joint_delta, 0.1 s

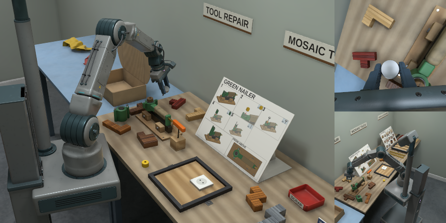R joints -51 38 -5 86 -11 43 100, 511 433 159, 29 4 -96, -68 -70 -23, 34. Torso joints 560. Base. Camera -5 -1241 980, 26 84 -48, 95 -30 0

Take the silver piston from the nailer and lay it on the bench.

R566517541482570482474466 B500500500
